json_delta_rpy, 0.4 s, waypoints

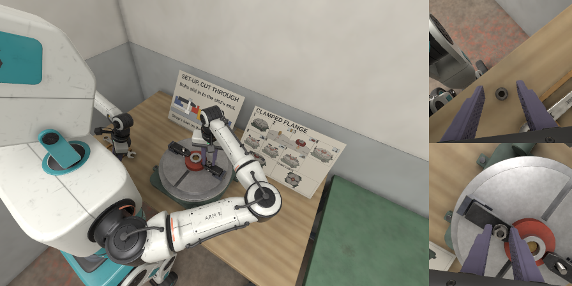R 437 -154 173, 0 0 -100, -51 86 0, 29. L 209 236 51, -36 18 -91, 44 90 1, 54. Base. Camera 59 -430 862, 53 36 -77, 61 -79 6

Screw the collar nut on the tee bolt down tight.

{"right": {"position": {"x": 0.3, "y": 0.9, "z": -0.3}, "rotation": {"roll": 0.0, "pitch": 0.0, "yaw": 6.2}, "grip": 0.00}, "left": {"position": {"x": -0.1, "y": 0.0, "z": 0.0}}, "base": {"forward": -0.2, "left": 0.0, "turn_left": 0.0}}
